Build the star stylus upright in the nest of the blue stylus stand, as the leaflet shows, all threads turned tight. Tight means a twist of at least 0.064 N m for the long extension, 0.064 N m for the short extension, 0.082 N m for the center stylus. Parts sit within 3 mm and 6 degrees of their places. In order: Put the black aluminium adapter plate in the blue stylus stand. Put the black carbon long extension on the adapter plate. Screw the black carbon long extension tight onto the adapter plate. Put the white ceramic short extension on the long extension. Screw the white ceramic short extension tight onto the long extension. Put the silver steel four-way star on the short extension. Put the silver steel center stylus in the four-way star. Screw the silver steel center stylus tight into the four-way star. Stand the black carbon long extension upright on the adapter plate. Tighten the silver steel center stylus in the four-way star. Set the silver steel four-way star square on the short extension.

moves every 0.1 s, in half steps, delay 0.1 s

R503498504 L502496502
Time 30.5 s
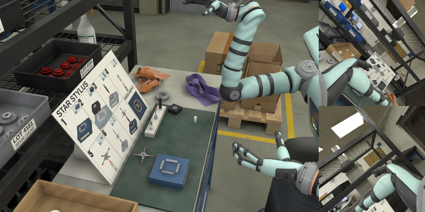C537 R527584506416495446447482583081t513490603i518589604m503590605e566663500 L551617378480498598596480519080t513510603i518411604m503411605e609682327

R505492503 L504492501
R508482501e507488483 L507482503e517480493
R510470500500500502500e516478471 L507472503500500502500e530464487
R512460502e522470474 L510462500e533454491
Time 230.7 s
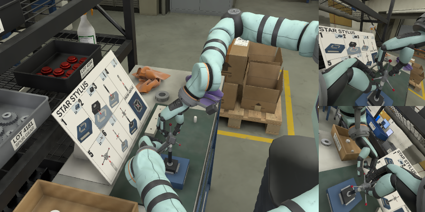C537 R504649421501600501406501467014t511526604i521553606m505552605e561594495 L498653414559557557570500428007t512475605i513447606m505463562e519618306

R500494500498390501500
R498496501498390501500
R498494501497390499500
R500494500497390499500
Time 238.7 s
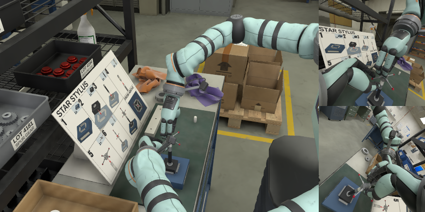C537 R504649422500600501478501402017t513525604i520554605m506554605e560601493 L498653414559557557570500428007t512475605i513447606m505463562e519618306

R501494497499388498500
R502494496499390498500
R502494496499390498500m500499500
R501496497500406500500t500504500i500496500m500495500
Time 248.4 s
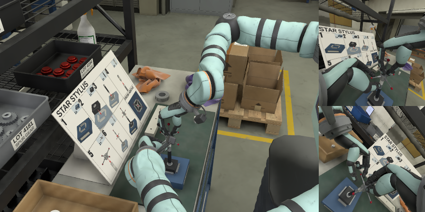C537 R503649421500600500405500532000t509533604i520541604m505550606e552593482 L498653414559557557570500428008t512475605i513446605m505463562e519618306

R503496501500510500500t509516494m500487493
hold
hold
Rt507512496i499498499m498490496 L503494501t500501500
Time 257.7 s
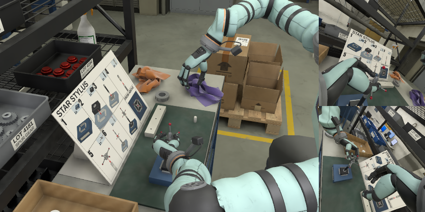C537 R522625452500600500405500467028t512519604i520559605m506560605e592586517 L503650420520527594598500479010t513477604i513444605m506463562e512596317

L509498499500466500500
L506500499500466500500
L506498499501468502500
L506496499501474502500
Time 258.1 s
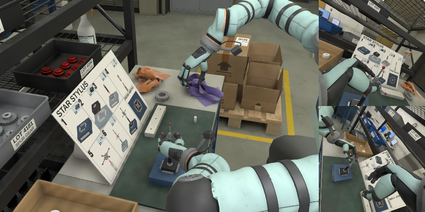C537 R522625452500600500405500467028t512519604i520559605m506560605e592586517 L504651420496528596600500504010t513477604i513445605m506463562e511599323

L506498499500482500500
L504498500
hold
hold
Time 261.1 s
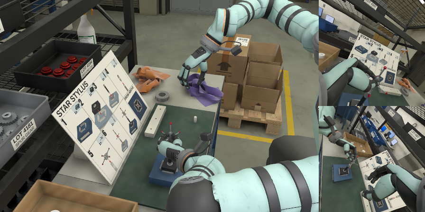C537 R522625452500600500405500467028t512519604i520559605m506560605e592586517 L503651420512528595599500487000t513470604i514454605m506462553e511596318

L499496498501522502500
L497498499500522500500t505476487i505524485
L497498499500520500500t504504503i499494503m500502510
L499498498500512500500t504508506i497488507
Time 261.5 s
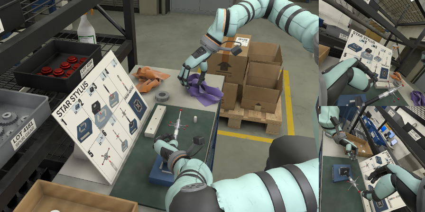C537 R522625452500600500405500467028t512519604i520559605m506560605e592586517 L503651420528528592596501471000t509456598i517471597m506462553e512597315

Lt504507506i498489507
Lt505505505
Lt507497500i501503499m500499499
L502496499500504500500t506504502i499496501m500500497
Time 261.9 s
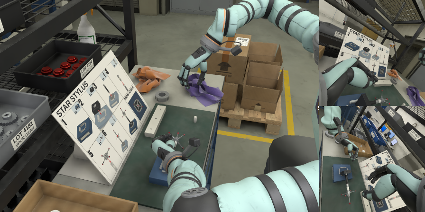C537 R522625452500600500405500467028t512519604i520559605m506560605e592586517 L503651420531528591595500468000t507460603i515462604m506464562e512597314

L502496499500508500500t505504501i499495501m500500498
Li499495502
Li500494502m500500501
Lt505507502i500491503
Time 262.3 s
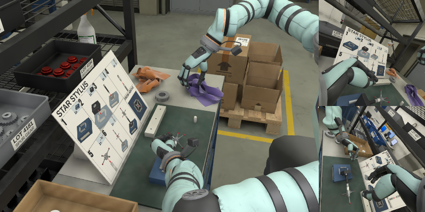C537 R522625452500600500405500467028t512519604i520559605m506560605e592586517 L503651420534528590593500464000t507461603i515462604m506464560e513597314

Lt504513502i499484503m500500502
Lt504516502i499482503
Lt503514501i499483502
Lt501507500i499490500
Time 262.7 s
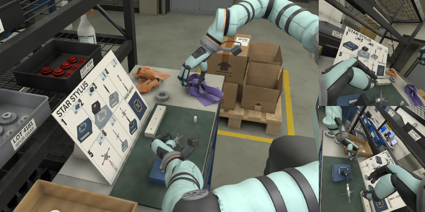C537 R522625452500600500405500467028t512519604i520559605m506560605e592586517 L503651420534528590594500465003t511472604i515450607m506464562e513597314

Li499493499
Lt501501500i499495499
hold
Lt501500500i499501498
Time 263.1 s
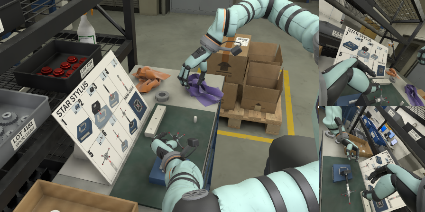C537 R522625452500600500405500467028t512519604i520559605m506560605e592586517 L503651420534528590594500465010t511477604i514443607m506464562e513597314

Lt501500500
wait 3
Li500499500
Lt500505502i500493502m499500506
Lt500516502i501483502m498495521
Lt500527500i501475500m497474538
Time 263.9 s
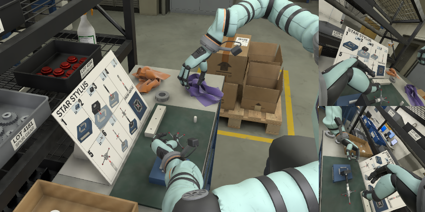C537 R522625452500600500405500467028t512519604i520559605m506560605e592586517 L503651420534528590594500465014t512479605i513441606m505464565e513597314

Lt501528498i504475498m498454536
Lt501521497i504481497m498453522
Lm501472507
Lm501485500
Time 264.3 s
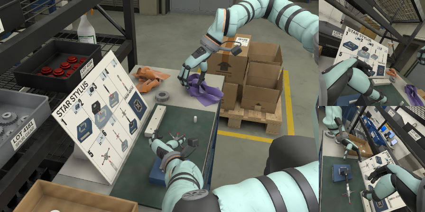C537 R522625452500600500405500467028t512519604i520559605m506560605e592586517 L503651420534528590594500465079t513508604i517413605m502420606e513597314

hold
R502500503498502501500 Lt500497501i500504501m501504499
R503510514491506501500 Lt500491501i500510501m501511500
R504522528481514499500 Lt500489501i500512501m500512500
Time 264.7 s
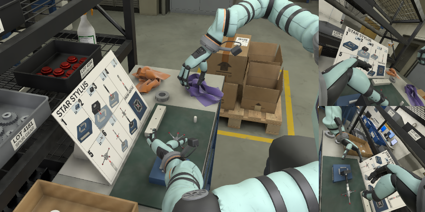C537 R522626453500600499405499468028t512519604i520559605m506560605e594587518 L503651420534528590594500465080t513509604i517414605m503415605e513597314

R505536545469522499500 Lt500488500i500511500m500512500
R505548562461528500500 Lt500489500i500510500m500510500
R507556568458530499500 Lt500490500i500504500m500505500
R507556568458532499500 Lt500494500i501504500m500504500
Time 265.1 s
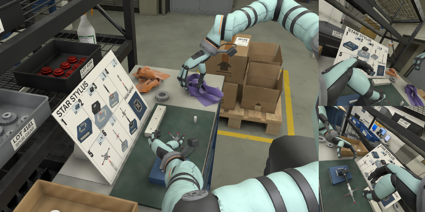C537 R523637465498595470401494490028t512519604i520559605m506560605e609592521 L503651420534528590594500465052t513494605i517429606m504430605e513597314

R507556565458532499500 Lt500499500i501500500m500501500
R506556563456530500500 Lt500490499i500507499m500504499
R506556563458530499500 Lt500498500i500502500m500501500
R506550559462530499500 Lt500492500i500505500m500503500
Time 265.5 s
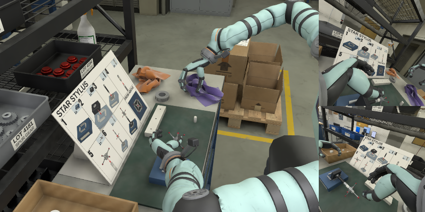C537 R524648477490583445401496512028t512519604i520559605m506560605e620596522 L503651420534528590594500465043t513488604i518432605m504432605e513597314

R505538545470524501500 Lt500503500i500499500m500499500
R505524529482516501500
R504510511 Lm500499500
R502500499498502501500
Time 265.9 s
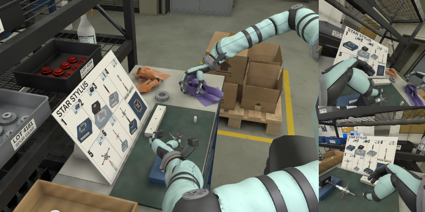C537 R524656486480571432404500528028t512519604i520559605m506560605e624601522 L503651420534528590594500465044t513489604i518432605m504432605e513597314

hold
hold
hold
hold
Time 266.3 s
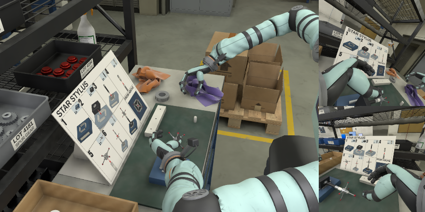C537 R524656486480571432404500528028t512519604i520559605m506560605e624601522 L503651420534528590594500465045t513489604i518432605m504432605e512597314

R501496497
hold
R502496496
R502496496
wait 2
L504498500500502500500
L516498507499508498500
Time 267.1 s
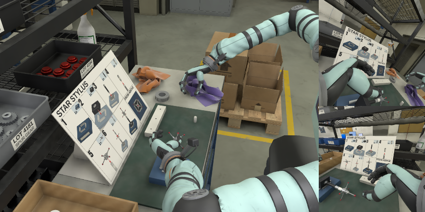C537 R524655486480571432404500528028t512519604i520559605m506560605e624601522 L503651420534528590593500464045t513489604i518432605m504432605e512598314

L531500517495516496500
L548502528493524495500e497512515
L564506535488532495500e498520520
L575512535484540496500
